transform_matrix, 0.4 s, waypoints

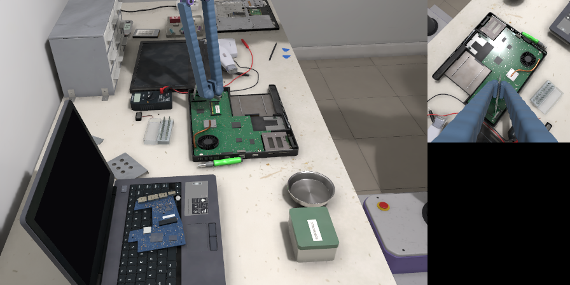R 888 -33 85, -13 19 -97, 85 53 -1, 2. Camera 931 1051 748, -3 -78 -62, -100 6 -2
matrix: -0.519 0.845 -0.127 0.888 0.823 0.534 0.192 -0.033 0.231 -0.005 -0.973 0.085; gripper: 0.002

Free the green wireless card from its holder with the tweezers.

matrix: -0.519 0.845 -0.127 0.894 0.823 0.534 0.193 -0.034 0.231 -0.005 -0.973 0.085; gripper: 0.000
